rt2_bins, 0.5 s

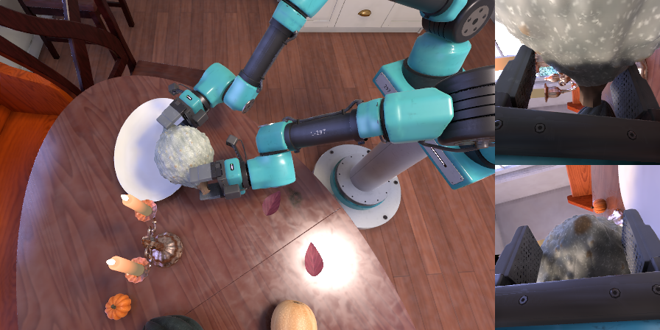R 917 -187 137, 89 43 -16, -15 -7 -99, 81. L 893 -7 146, 97 -21 -14, -9 20 -98, 76. Camera 895 219 744, -20 -36 -91, -93 37 5

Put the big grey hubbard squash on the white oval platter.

0 157 65 106 127 127 122 52 160 65 106 128 128 123 66
